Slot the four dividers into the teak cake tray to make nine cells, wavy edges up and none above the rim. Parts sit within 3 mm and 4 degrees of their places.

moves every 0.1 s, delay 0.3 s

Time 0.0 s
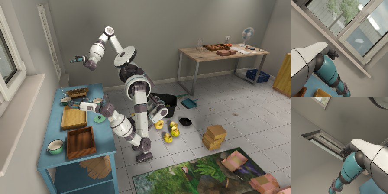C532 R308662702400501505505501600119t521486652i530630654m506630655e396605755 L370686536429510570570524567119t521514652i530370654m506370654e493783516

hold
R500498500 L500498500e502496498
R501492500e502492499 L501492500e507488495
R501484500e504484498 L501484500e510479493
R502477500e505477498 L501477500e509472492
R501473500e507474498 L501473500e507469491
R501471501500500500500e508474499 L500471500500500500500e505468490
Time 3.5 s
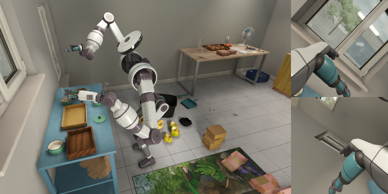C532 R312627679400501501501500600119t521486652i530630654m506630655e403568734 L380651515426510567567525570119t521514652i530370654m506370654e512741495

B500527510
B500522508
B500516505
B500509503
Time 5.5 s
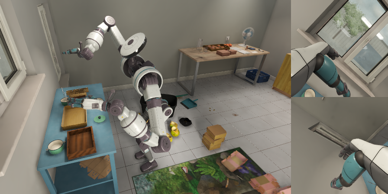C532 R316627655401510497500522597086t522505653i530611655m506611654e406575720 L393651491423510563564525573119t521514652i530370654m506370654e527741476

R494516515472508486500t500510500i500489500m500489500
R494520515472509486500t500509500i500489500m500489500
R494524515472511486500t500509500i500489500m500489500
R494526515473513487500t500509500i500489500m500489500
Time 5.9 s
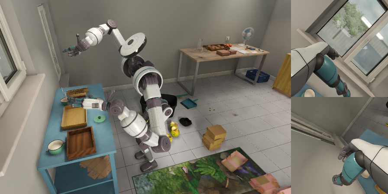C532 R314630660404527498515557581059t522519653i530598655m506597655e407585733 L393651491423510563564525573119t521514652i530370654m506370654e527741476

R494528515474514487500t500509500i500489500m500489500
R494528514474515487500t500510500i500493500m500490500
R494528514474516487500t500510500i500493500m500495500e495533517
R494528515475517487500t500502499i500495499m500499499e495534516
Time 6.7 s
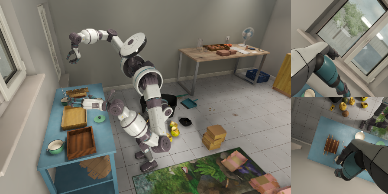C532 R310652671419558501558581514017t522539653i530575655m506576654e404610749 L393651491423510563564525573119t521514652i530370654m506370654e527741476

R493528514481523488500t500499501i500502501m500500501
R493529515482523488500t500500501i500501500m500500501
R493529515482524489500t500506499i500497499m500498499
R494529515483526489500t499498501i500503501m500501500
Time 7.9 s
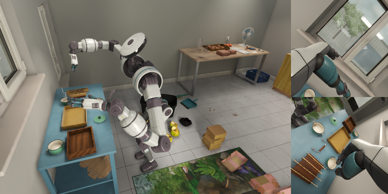C532 R304687688460591506537522410012t521542653i530574655m506575654e407641761 L393651491423510563564525573119t521514652i530370654m506370654e527741476

hold
hold
hold
hold
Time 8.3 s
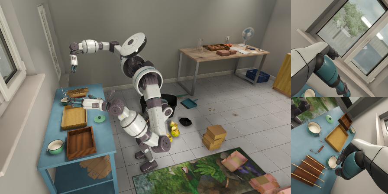C532 R304690690463593507531519407012t521542653i530574655m506575654e408644762 L393651491423510563564525573119t521514652i530370654m506370654e527741476

hold
R500500501
hold
R500501502
R500501502500501500500
R500502503
R500502503
R500502504
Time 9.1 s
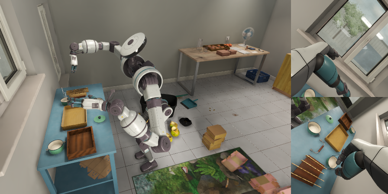C532 R304690690463593507531519407012t521542653i530574655m506575654e408644762 L393651491423510563564525573119t521514652i530370654m506370654e527741476

R500501504e502500501
R500502504500501500500e502499501
R500502504e502499501
R500503505e503502502
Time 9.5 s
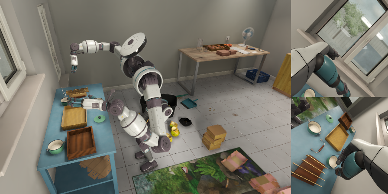C532 R304690691463593507530519407012t521542653i530574655m506575654e408646763 L393651491423510563564525573119t521514652i530370654m506370654e527741476

R500504506500501500500e504500502
R500504506
R500504506
R500504506499501499500e503503502
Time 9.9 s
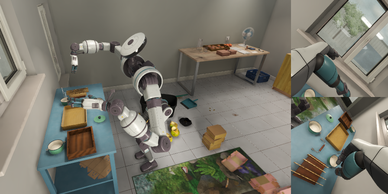C532 R304691693463593507529519406012t521542653i530574655m506575654e409646763 L393651491423510563564525573119t521514652i530370654m506370654e527741476

R500506507e504500502
R500505507e504500502
R500506507500501500500e503504502
R500505507e503503502
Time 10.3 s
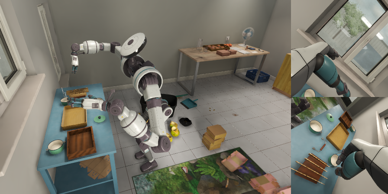C532 R304693695464593507528518406012t521542653i530574655m506575654e410647764 L393651491423510563564525573119t521514652i530370654m506370654e527741476

R500507507500501500500e503503502
R500507507500501500500e504502502
R500507507e504502502
R501507506500501499500e504502502
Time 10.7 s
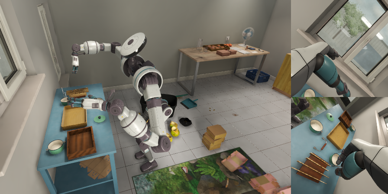C532 R304695698464593507527517405012t521542653i530574655m506575654e412648765 L393651491423510563564525573119t521514652i530370654m506370654e527741476

R500507506e501504501
R500508506499501499500e503506502
R500509506e503506502
R500508505e504503502
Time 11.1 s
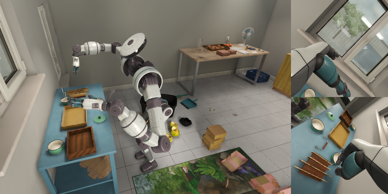C532 R304698701464593507526517405012t521542653i530574655m506575654e413649766 L393651491423510563564525573119t521514652i530370654m506370654e527741476

R500509505500501500500e501505501
R500510504e501506501
R500509503499500500500e501505501
R500511503499500499500e499505500
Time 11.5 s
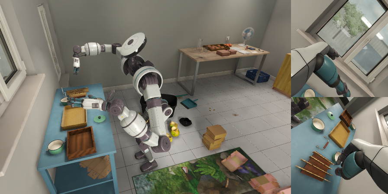C532 R304702703465593506525516405012t521542653i530574655m506575654e414651766 L393651491423510563564525573119t521514652i530370654m506370654e527741476

R499509503e500506501
R500510503e500505501
R500510502e499505501
R500509502499500499500e499504500
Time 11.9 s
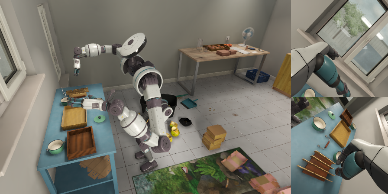C532 R304706704466594505525515404012t521542653i530574655m506575654e414653767 L393651491423510563564525573119t521514652i530370654m506370654e527741476

R499509501e499504500
R499510501e499504500
R499511500e497505499
R499509500e498506499 Le499501499
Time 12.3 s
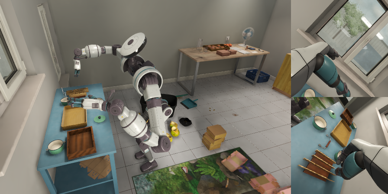C532 R304709705466594505525514404012t521542653i530574655m506575654e414655767 L393651491423510563564525573119t521514652i530370654m506370654e527741476

R499509499500499499500e498505499
R498508499e497504499
R499510498e496503499
R499510499e497503499
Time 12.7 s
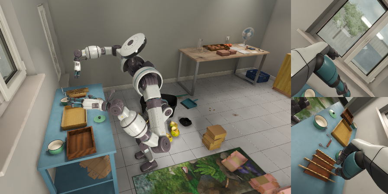C532 R303713705467594505525513404012t521542653i530574655m506575654e414657767 L393651491423510563564525573119t521514652i530370654m506370654e527742475

R498508498499499500500
R498508498
R498507498500499500500
R498507498
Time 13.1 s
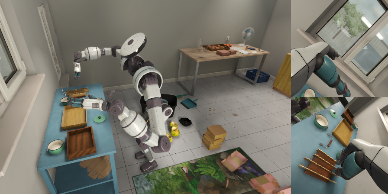C532 R303717704468595504526513404012t521542653i530574655m506575654e413658766 L393651491423510563564525573119t521514652i530370654m506370654e527741476

R498506498
R498506498500499500500e497502499
R498506499e497502499
R498505499501499500500e497502499
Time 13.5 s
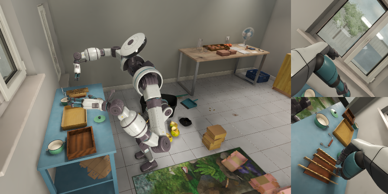C532 R302720703468595503528513405012t521542653i530574655m506575654e411660765 L393651491423510563564525573119t521514652i530370654m506370654e527741476

R498506498e496502499
R498504498501499500500e496501499
R498505498e496501499
R498505499e497501499
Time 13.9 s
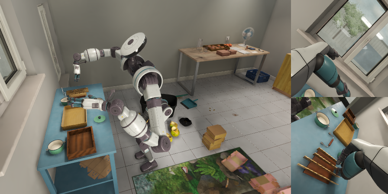C532 R301723703468595503529513405012t521542653i530574655m506575654e410661765 L393651491423510563564525573119t521514652i530370654m506370654e527741476

R498504499500499500500e497494498 Le500500499
R498503499501499500500e497494500
R498502499e497494499
R498502500501499500500e497494499
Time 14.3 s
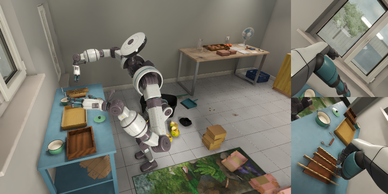C532 R300724702468595504530514406012t521542653i530574655m506575654e409661764 L393651491423510563564525573119t521514652i530370654m506370654e527741477

R498502500501499500500e497495499
R498504501501499500500e496496499
R498503501501499500500e497497499
R498502500501499500500e498497499 Le501500500
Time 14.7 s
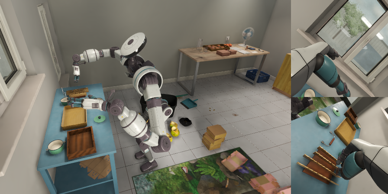C532 R299725702468594504530515406012t521542653i530574655m506575654e408660764 L393651491423510563564525573119t521514652i530370654m506370654e527741476

R499502500
R499501500501500501500
R499501501
hold
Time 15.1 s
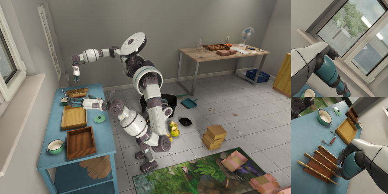C532 R299726702467594505532516407012t521542653i530574655m506575654e407659763 L393651491423510563564525573119t521514652i530370654m506370654e527741477

R499501501501499500500
R499501500
R499501500
R499501500
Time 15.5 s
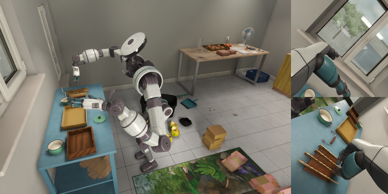C532 R298726702467594506532517407012t521542653i530574655m506575654e407659763 L393651491423510563564525573119t521514652i530370654m506370654e527741476

Re499496500 Le500500499
hold
R499499501
hold
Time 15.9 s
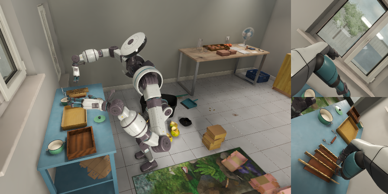C532 R298727702467594506533518407012t521542653i530574655m506575654e406659763 L393651491423510563564525573119t521514652i530370654m506370654e527741476

hold
hold
hold
hold
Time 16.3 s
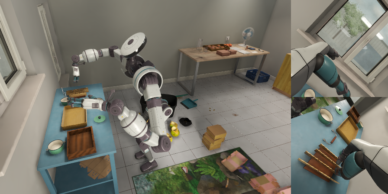C532 R297727703467594507532518407012t521542653i530574655m506575654e406658762 L393651491423510563564525573119t521514652i530370654m506370654e527741476

R500502500500500499500
R499505502500500497500
R496514505499500493500
R492523509498500489500
R490532512497499485500e465496477
R489535513497499483500e458497470
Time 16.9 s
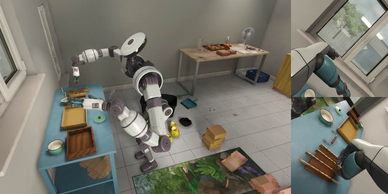C532 R298728703468595506533517407012t521542653i530574655m506575654e405657762 L393651491423510563564525573119t521514652i530370654m506370654e527741476

R490533512498500484500e462499469
R493529510499500487500
R495518506499500493500
R498510503500500497500
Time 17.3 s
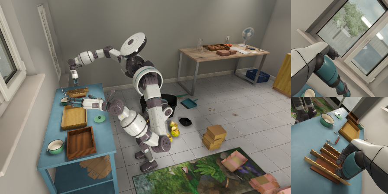C532 R295739707487599502536507407012t521542653i530574655m506575654e392656753 L393651491423510563564525573119t521514652i530370654m506370654e527741476

R500503501500500499500
hold
hold
hold
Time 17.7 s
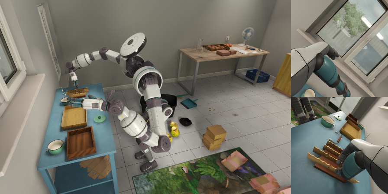C532 R293748710500600500537500407012t521542653i530574655m506575654e383658745 L393651491423510563564525573119t521514652i530370654m506370654e527741476

R500502500
R500504500
R500510500
R500515500
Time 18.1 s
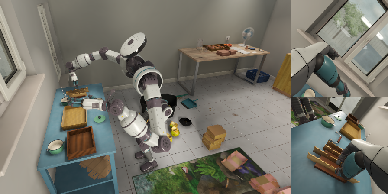C532 R293748710500600500537500407012t521542653i530574655m506575654e383658745 L393651491423510563564525573119t521514652i530370654m506370654e527741476

R500519500
R499518500
R499513500
R500507501
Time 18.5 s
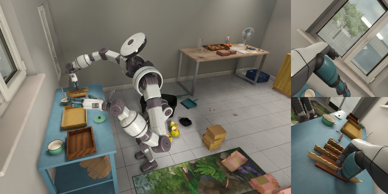C532 R293753710500600500537500407012t521542653i530574655m506575654e382660744 L393651491423510563564525573119t521514652i530370654m506370654e527741476

hold
hold
hold
hold
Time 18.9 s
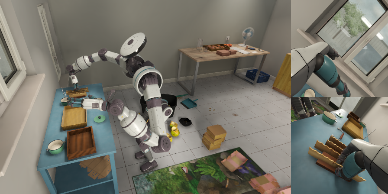C532 R293757710500600500537500407012t521542653i530574655m506574654e380662743 L393651491423510563564525573119t521514652i530370654m506370654e527741476

Rt500504500i500496500m500497500
Rt500505500i500494500m500496500
Rt500505500i500494500m500495500
Rt500505500i500494500m500495500
Rt500504500i500497500m500495500
Rt500501500i500497499m500498500
